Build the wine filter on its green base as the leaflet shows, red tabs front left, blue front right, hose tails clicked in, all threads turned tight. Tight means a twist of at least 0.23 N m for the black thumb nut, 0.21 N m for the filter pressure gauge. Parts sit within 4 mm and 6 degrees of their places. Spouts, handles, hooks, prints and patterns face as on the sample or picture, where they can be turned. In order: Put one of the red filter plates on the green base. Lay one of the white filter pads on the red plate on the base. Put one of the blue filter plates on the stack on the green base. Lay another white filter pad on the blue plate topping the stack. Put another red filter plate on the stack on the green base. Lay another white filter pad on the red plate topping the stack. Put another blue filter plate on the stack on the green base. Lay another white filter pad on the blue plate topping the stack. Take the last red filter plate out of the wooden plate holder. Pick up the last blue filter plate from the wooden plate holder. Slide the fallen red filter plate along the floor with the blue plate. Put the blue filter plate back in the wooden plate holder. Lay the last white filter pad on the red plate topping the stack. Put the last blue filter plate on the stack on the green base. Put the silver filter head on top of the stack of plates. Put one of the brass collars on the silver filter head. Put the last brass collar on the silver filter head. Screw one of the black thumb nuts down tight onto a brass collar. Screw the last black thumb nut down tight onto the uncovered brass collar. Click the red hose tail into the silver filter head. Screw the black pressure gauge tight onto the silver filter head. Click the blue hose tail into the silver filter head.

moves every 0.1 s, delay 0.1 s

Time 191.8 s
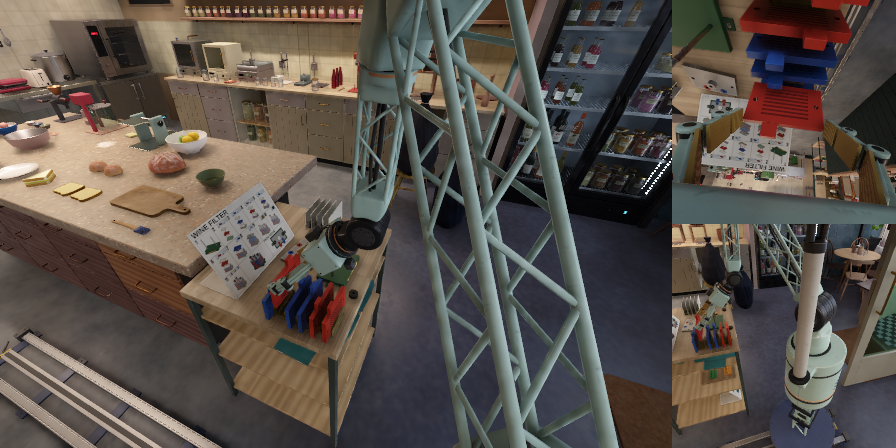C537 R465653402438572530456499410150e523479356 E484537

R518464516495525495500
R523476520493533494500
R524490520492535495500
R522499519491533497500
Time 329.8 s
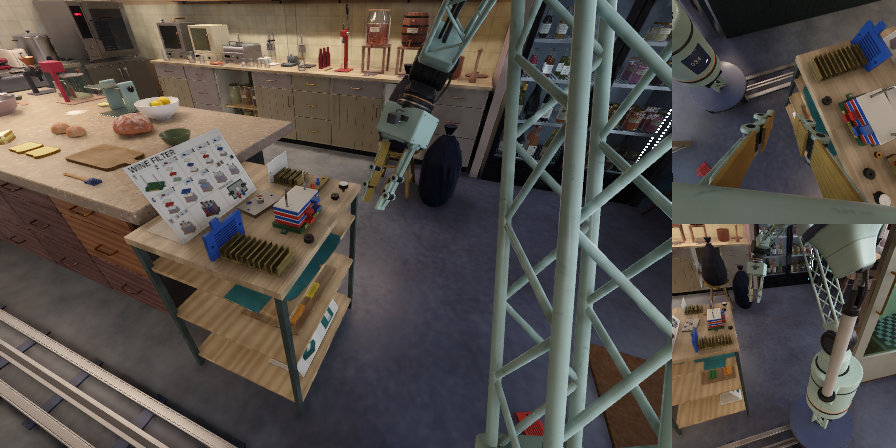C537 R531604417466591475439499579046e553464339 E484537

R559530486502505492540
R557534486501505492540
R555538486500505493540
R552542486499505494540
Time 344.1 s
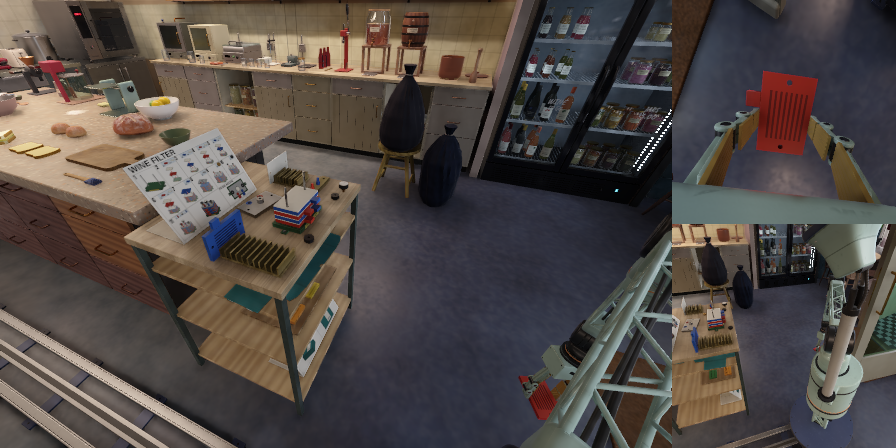C537 R693786370493600495400494507093e675591353 E484537

R470454510496501504500
R470454511496501504500
R470454511496501504500
R469453510496501503500
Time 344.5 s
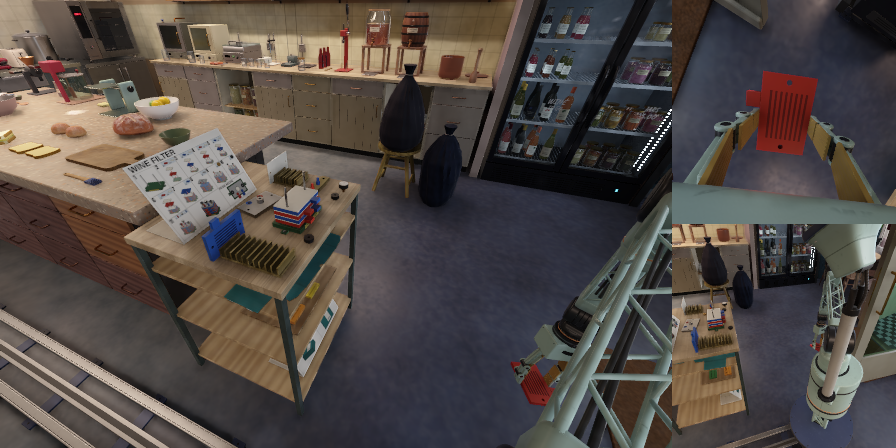C537 R680766374490599491401491509093e666571360 E484537

R469453510497501503500
R469454510497500503500
R469454510497500503500
R470454511497501502500
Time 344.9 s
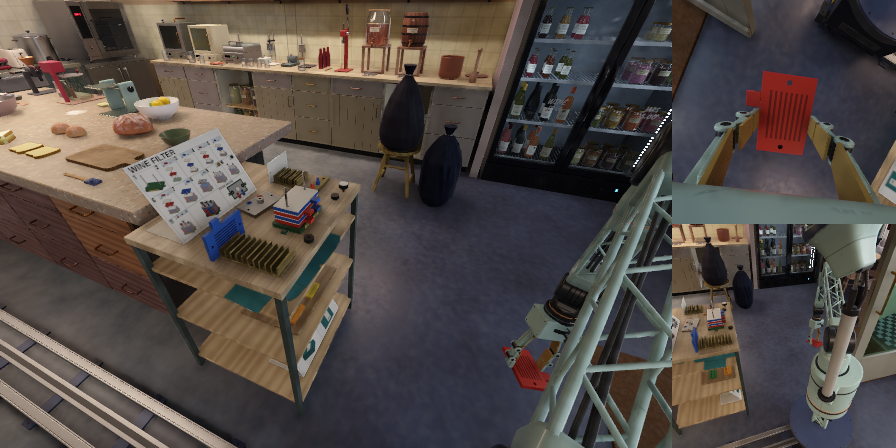C537 R667747378488599488401489510093e655552364 E484537

R470453511497501502500
R470454510
R469454510497500502500
R469454510498500501500
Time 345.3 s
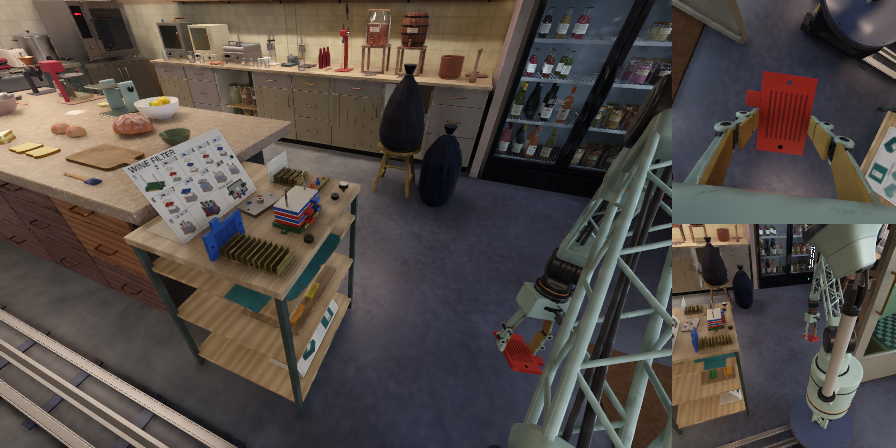C537 R654727383488598485401489511093e642534366 E484537

R469454511498500501500
R470454510498500501500
R470454511499500500500
R470454510
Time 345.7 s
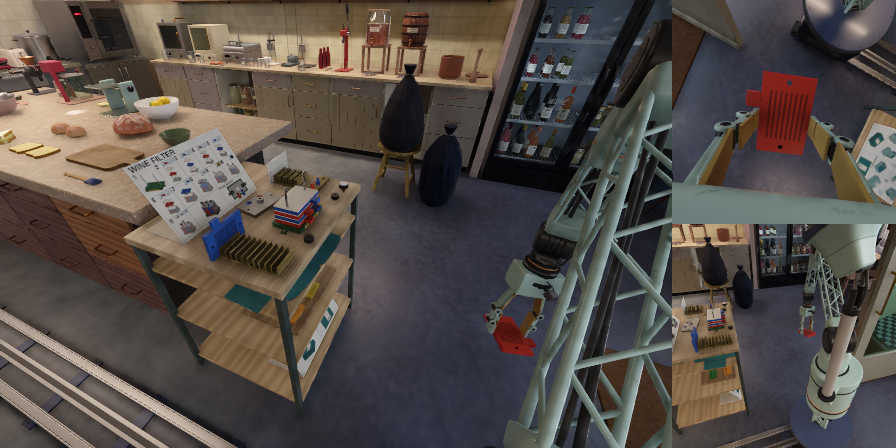C537 R641707387489598483401491512093e627517366 E484537

R470453510500500500500
R470454510499500500500
R469454511500500500500
R470454511500500500500
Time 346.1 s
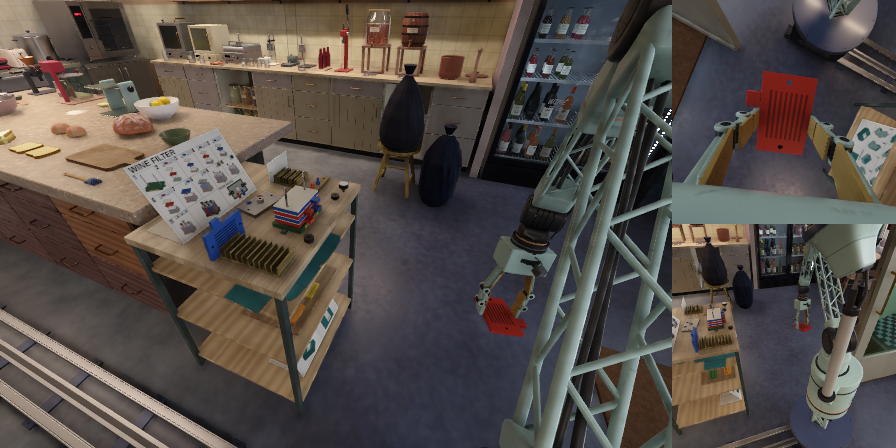C537 R628687391492598484401493511093e611500361 E484537

R470454510501500500500
R470454510502500499500
R470454510502500499500
R470453511502500499500
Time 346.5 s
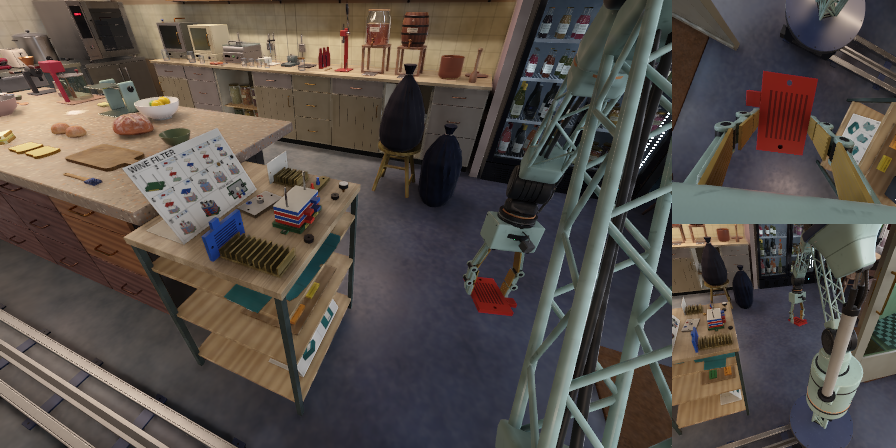C537 R615668396495599487401496511093e596484354 E484537

R470454511502500500500
R470455510503499500500
R470454510503499499500
R469455511503500499500
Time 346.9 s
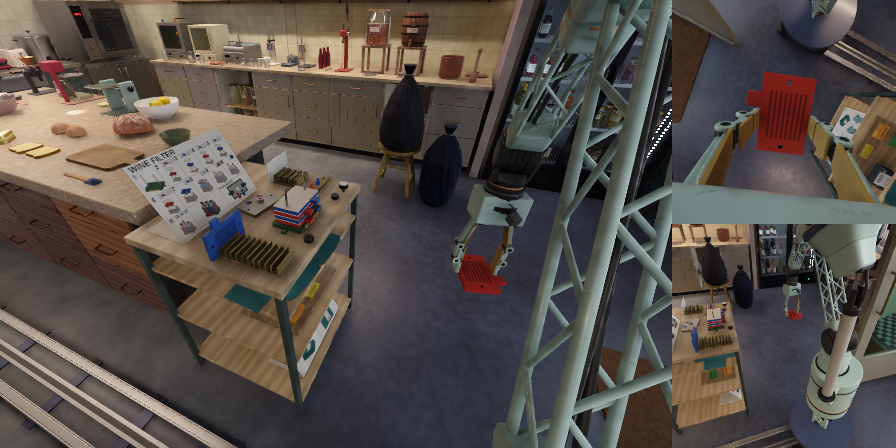C537 R602648400498600492401498510093e581471342 E484537

R469455512504500500500
R468456513504500500500
R466458513504500500500
R464461514503500500500
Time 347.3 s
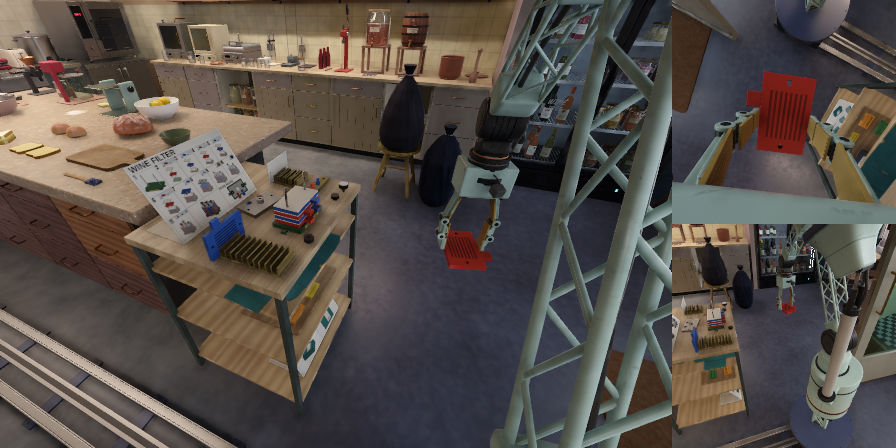C537 R588629405500600498401501511093e568460329 E484537

R463462515503500501500
R461464517503500501500
R460466519503500501500
R458469520503500501500
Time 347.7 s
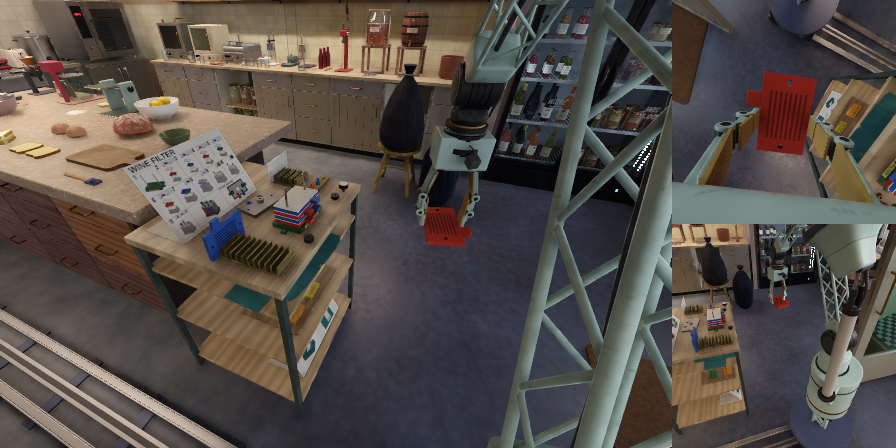C537 R572613412502600502401501511093e558455320 E484537

R457472520502501502500
R455475521502501502500
R454478522501501502500
R453480523501502502500
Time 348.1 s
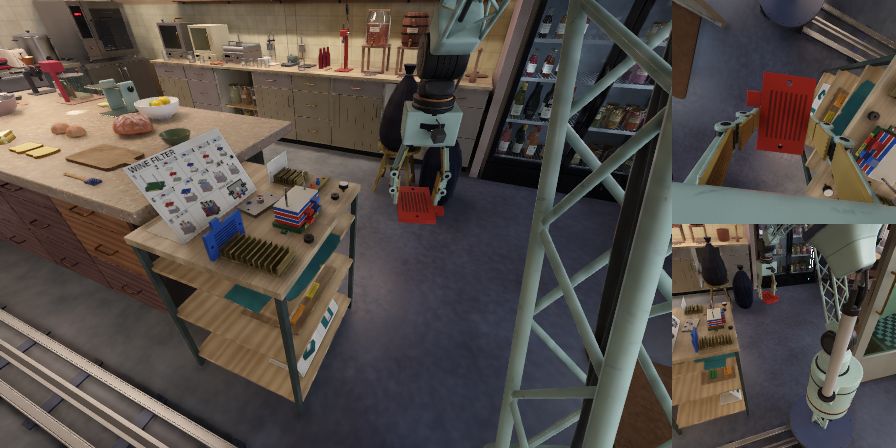C537 R553601420502600505401501512093e549453317 E484537

R452484525501503502500
R451487525500503503500
R451490525499503502500
R451492526499503502500
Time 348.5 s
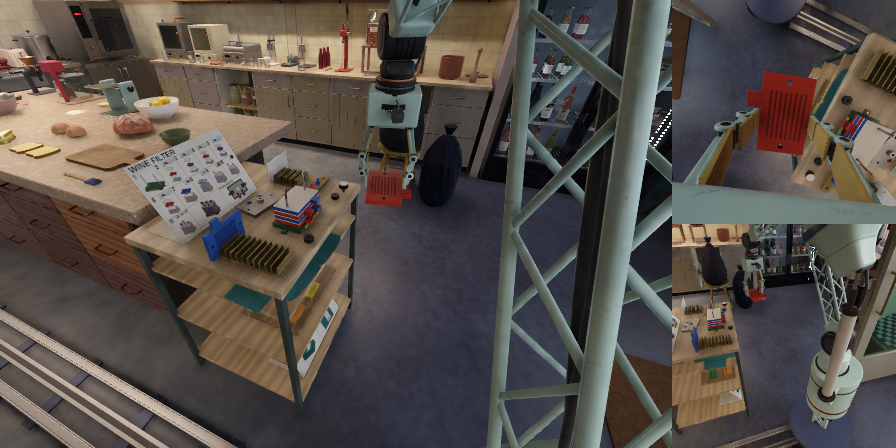C537 R533594431501600504401500517093e542455321 E484537

R451495527500504502500
R451498526500504502500
R451500527499504502500
R451502527499505501500
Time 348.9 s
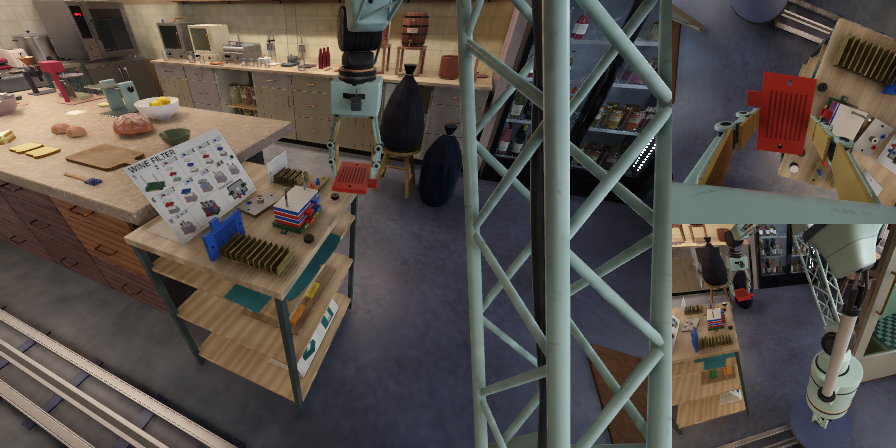C537 R512592442501600502403500523093e533461332 E484537

R451503527499505501500
R451503527500505501500
R451503527500505501500
R451503527501506501500
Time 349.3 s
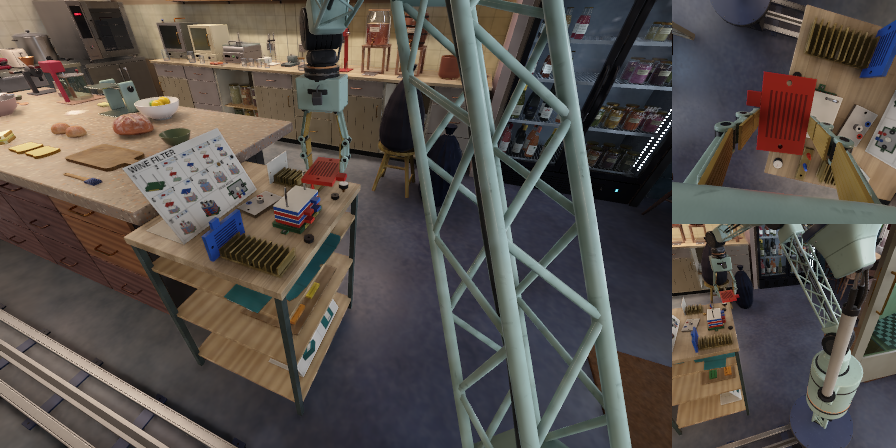C537 R491593453502600499405502530093e521470345 E484537

R452505526501506501500
R458511523501505502500
R466518519502504502500
R480521512502503502500
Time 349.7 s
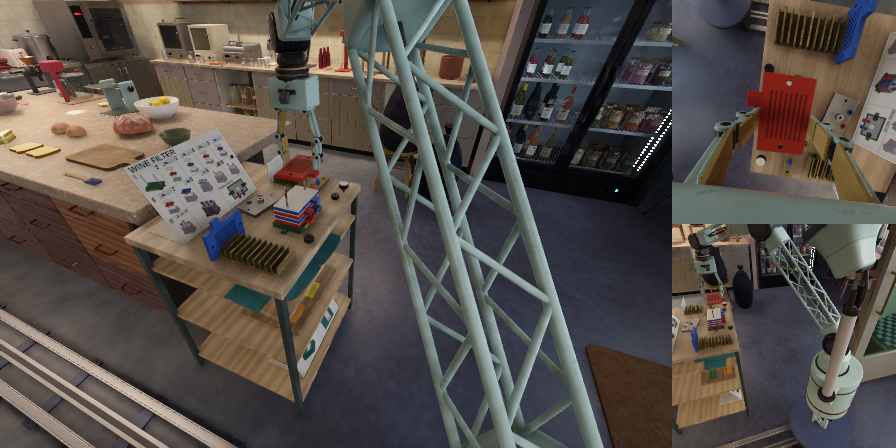C537 R471597464502600498408502538093e510482356 E484537

R493520504
R500512501
hold
hold
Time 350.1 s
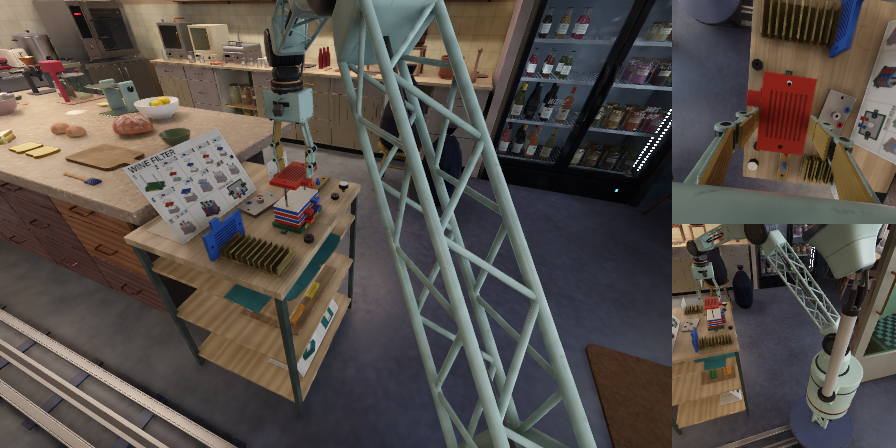C537 R467604466500600500408500540093e507486360 E484537

R501499500
hold
R500503501498500500500
R500506502496500501500
R500510502
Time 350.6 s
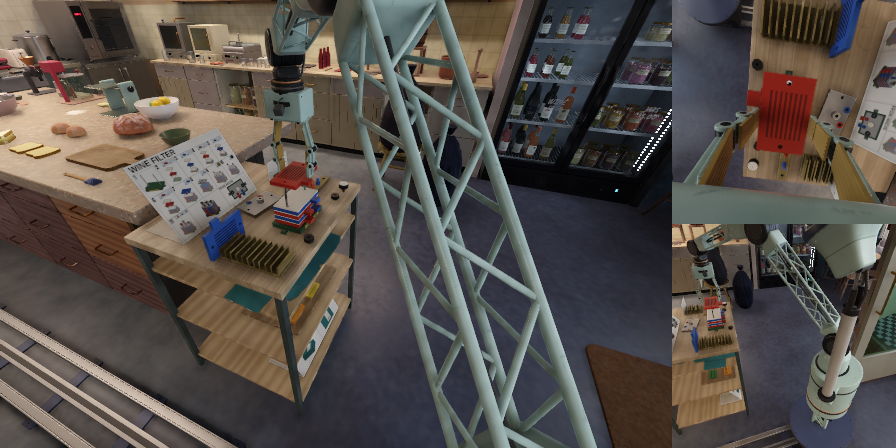C537 R468604466500600499408500540093e507486360 E484537

R501512501498500501500
R500517500
R500524500
R500530500
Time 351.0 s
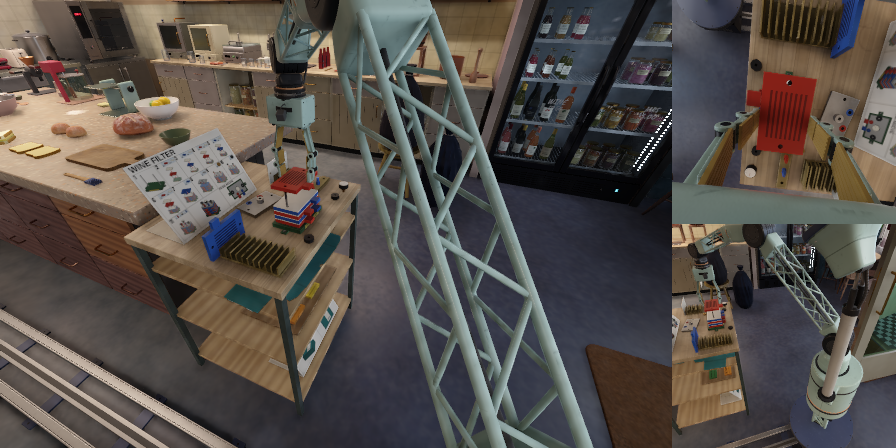C537 R468609467499600496408500540093e507490364 E484537

R500533500
R500526500
R500515500
R500506499
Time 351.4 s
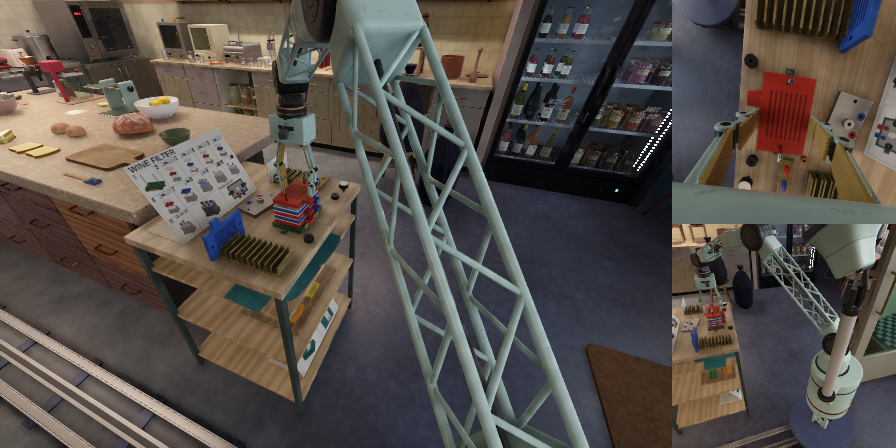C537 R468622467499600496408501540093e506494367 E484537

R500502499
hold
hold
R500500500500500500516
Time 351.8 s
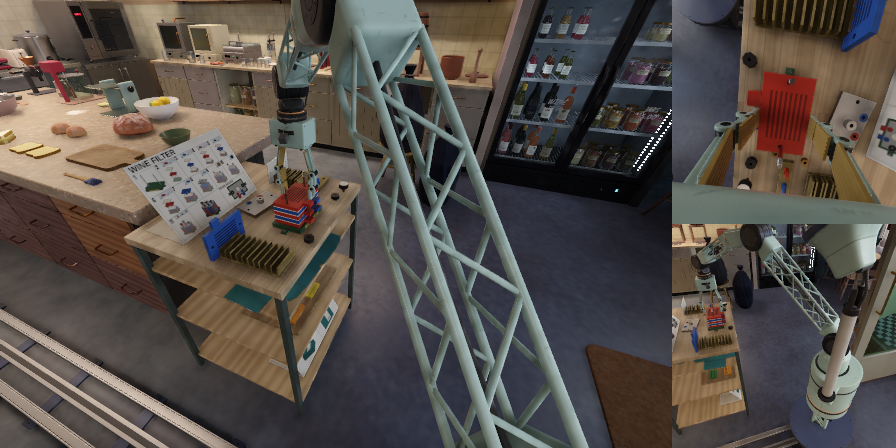C537 R468624466499600496408501540093e506494367 E484537

hold
hold
hold
hold
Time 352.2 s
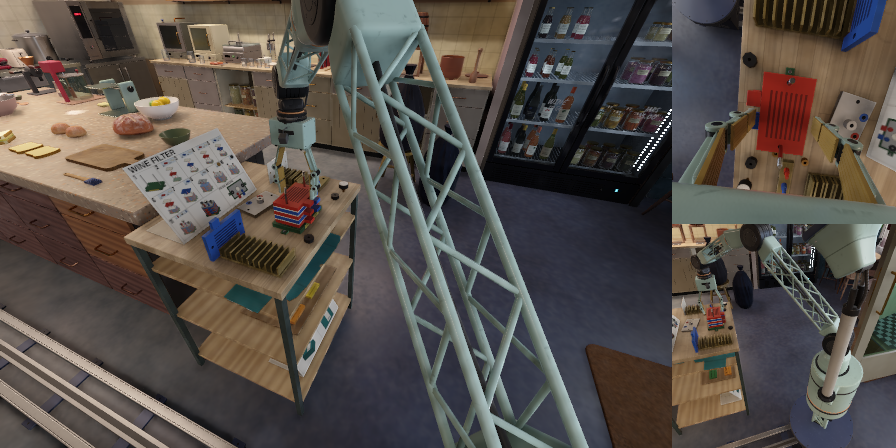C537 R468624467499600496408501540109e505494368 E484537

hold
R500489501500499500500
R501479504500498501540
R502476510501493504540
R503482516501488508540
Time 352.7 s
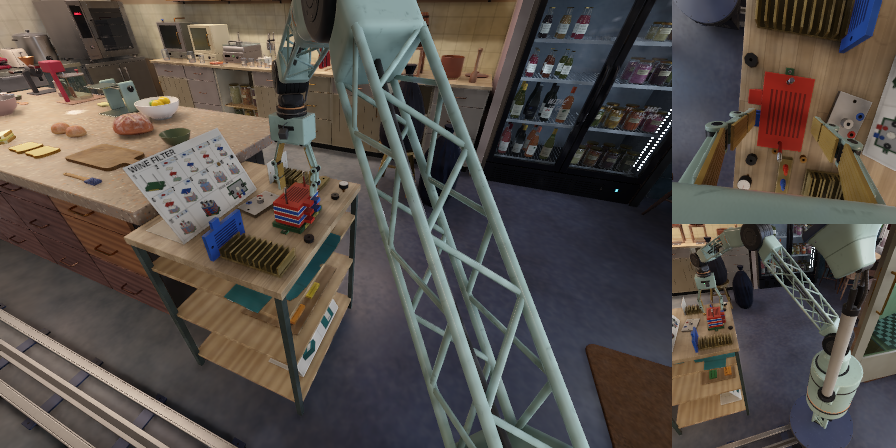C537 R468620467498600496408500538109e506493367 E484537

R503491519502485509540
R503498520503485510540
R502502520504485510540
R504502520505485509500
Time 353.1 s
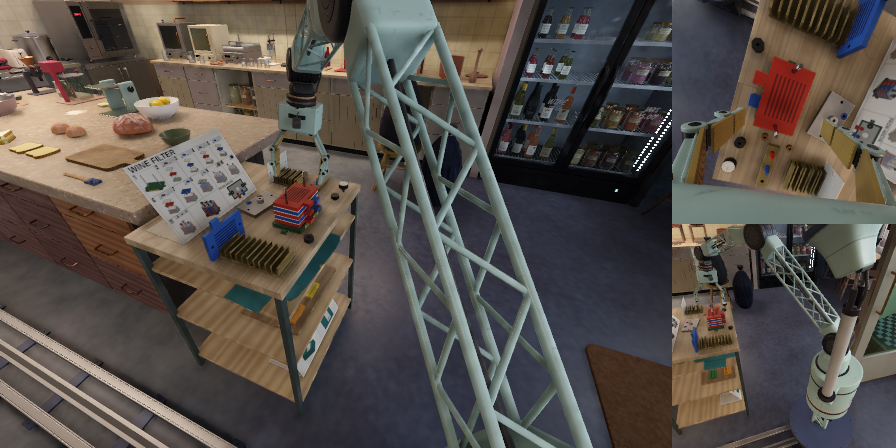C537 R469615475487599497402488519150e512494370 E484537

R504502520506485509500
R503503520506486509500
R504502520507486509500
R503502520508485509500
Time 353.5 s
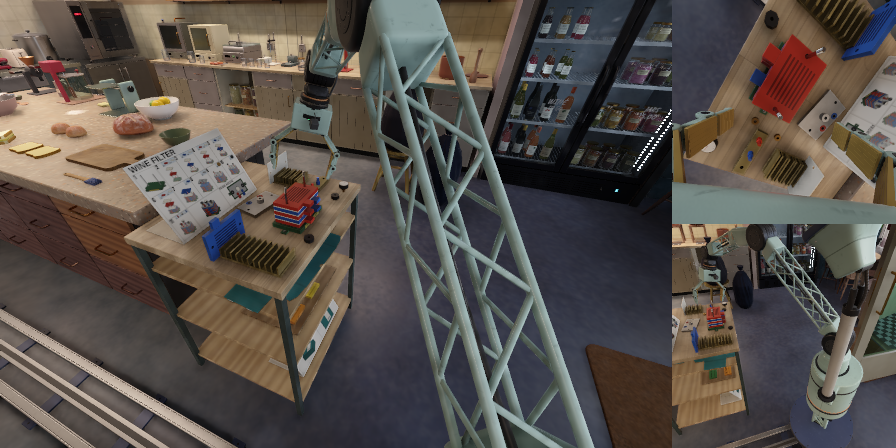C537 R470616483475597500403475495176e518497374 E484537

R504502520509486508500
R503502521509487508500
R503501520510487507500
R504502520510487507500
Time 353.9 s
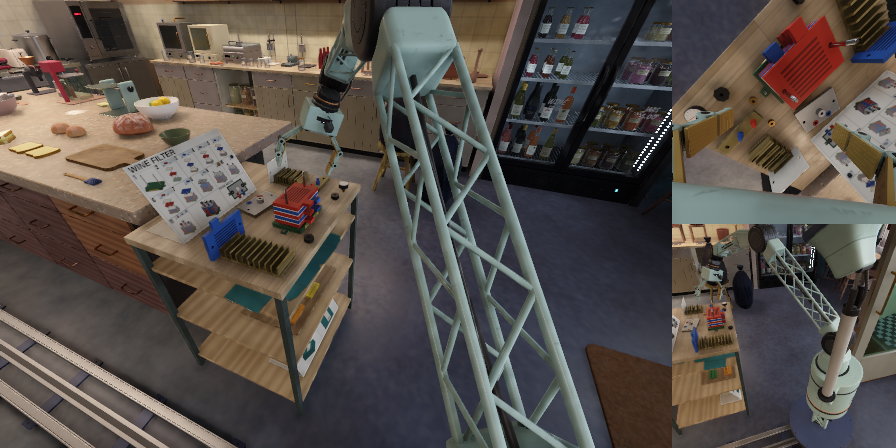C537 R472617492464593504411466470176e523501378 E484537

R502502519511487507500
R503503521512487507500
R503501520512488506500
R504502520512488505500
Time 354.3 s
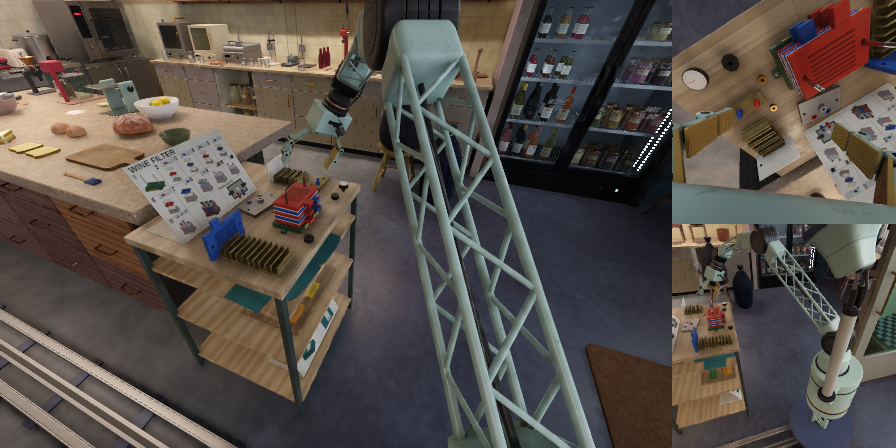C537 R473618501454588509423465447176e528505382 E484537

R503502520513488505500
R503502521514489505500
R503501520514489505500
R503501520514489504500
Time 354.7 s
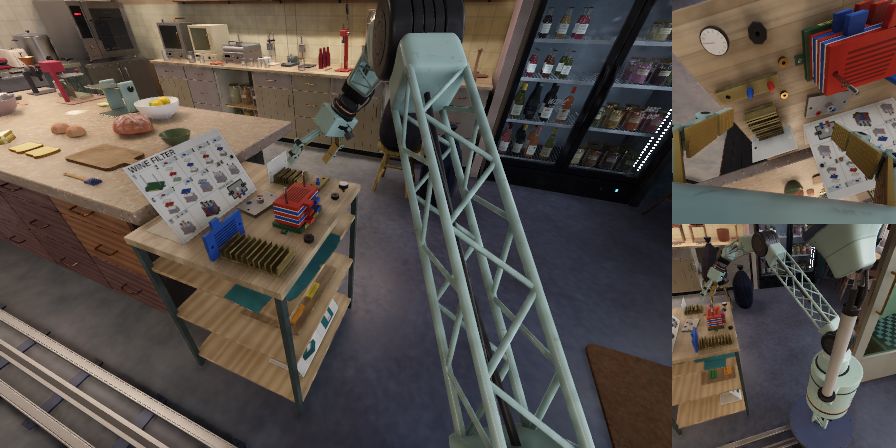C537 R475618510446583515437472428176e532509386 E484537

R504502521515490503500
R503502520515491503500
R503503519515491503500
R503506518514492502500
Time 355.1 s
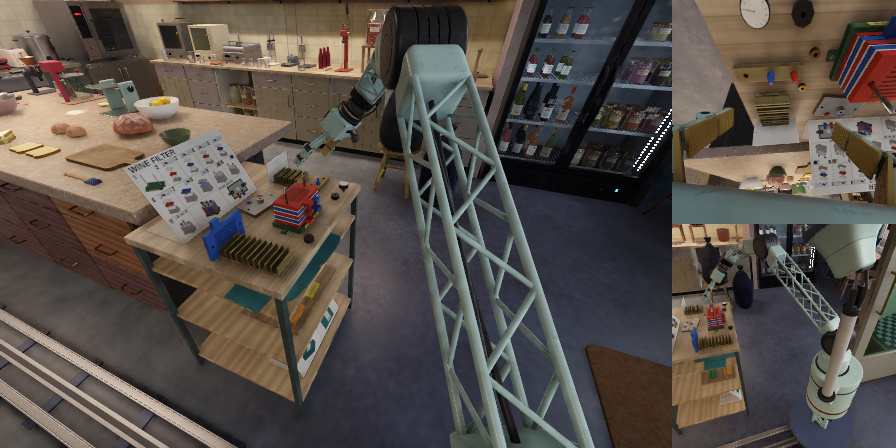C537 R476619518439576522452487414176e536513389 E484537

R502512513511494502500
R501516507506497501500
R500512503
hold
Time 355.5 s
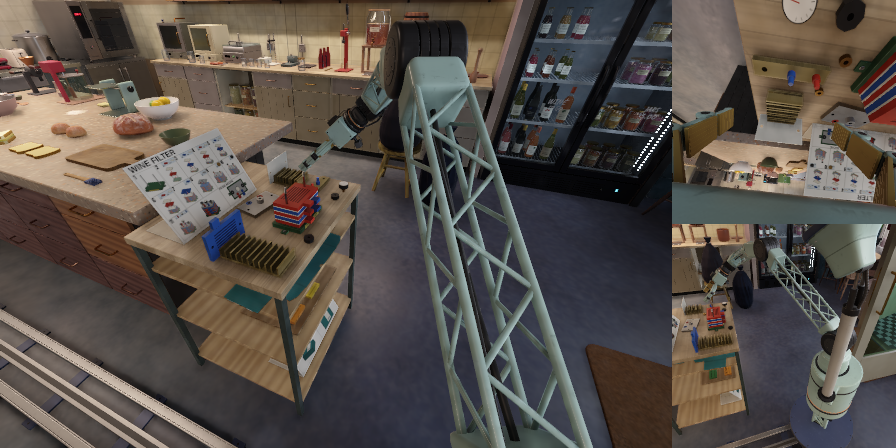C537 R477624524435571527461499408176e538518392 E484537

R500499500501501500500
R500500500
R500500499500500500500
R499500500 B501501500
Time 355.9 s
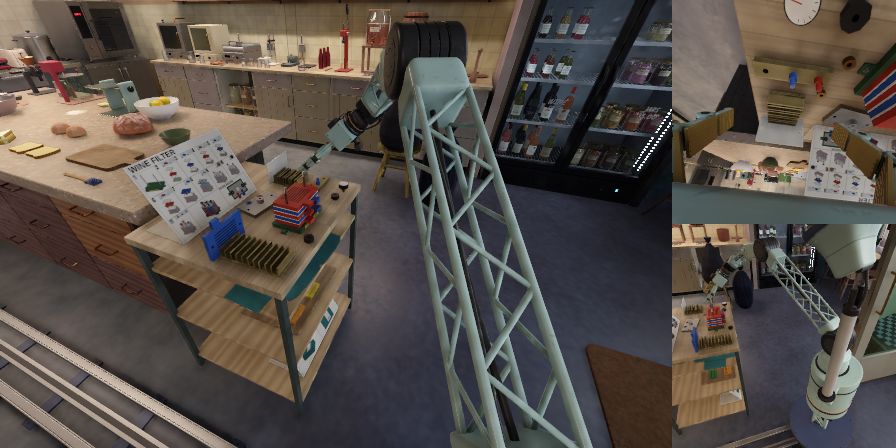C537 R477625524435571528460500408176e538518392 E484537

B506507500
B515518500
B525531500
B532539500
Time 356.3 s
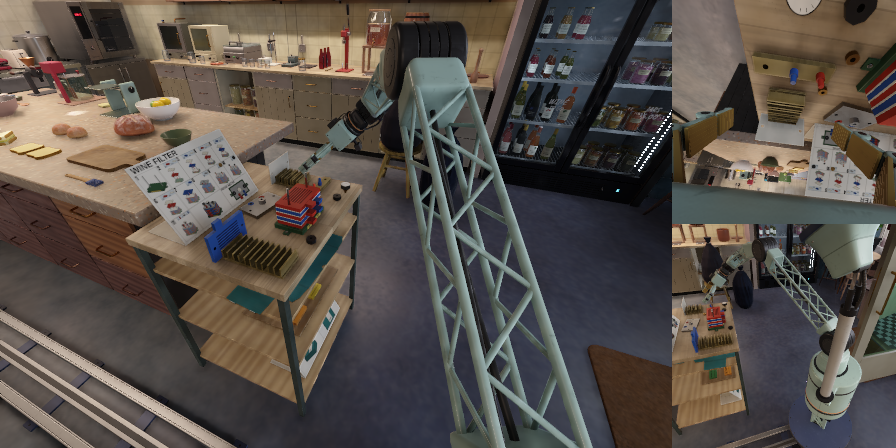C537 R477624524435570528460500408176e538518393 E484537

B535542500
B533540500
B527534500
B519524500
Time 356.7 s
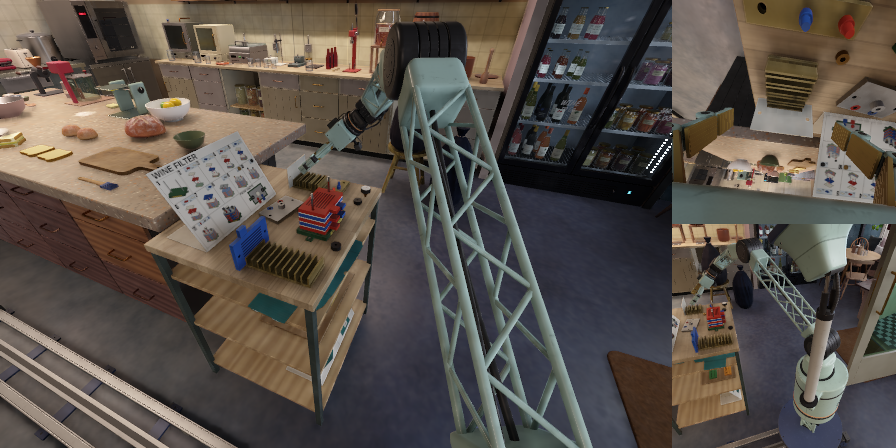C537 R477625524435571528461500408176e538518392 E484537

B509511500
hold
hold
hold
